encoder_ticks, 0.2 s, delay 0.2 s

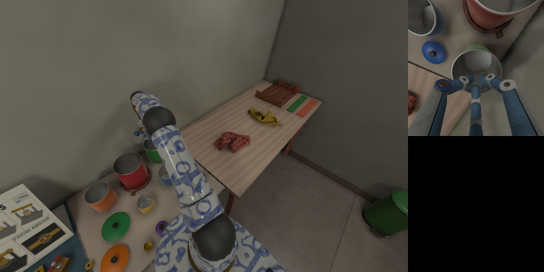R joints 12 55 -1 57 0 69 -11, 654 -129 169, -2 0 -100, 100 -2 -2, 12, tips 0 -14 147, 12 7 146, -12 7 146. Torso joints 587. Base. Head -44 45. Camera -2 95 812, 51 -49 -71, -69 -72 0
2181,2678,2038,2692,2053,2832,1921,12,0,-14,147,12,7,146,-12,7,146,587,0,0,2048,1548,2560

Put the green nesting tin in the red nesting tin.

2181,2696,2038,2698,2054,2807,1920,12,0,-14,147,12,7,146,-12,7,146,587,0,0,2048,1548,2560
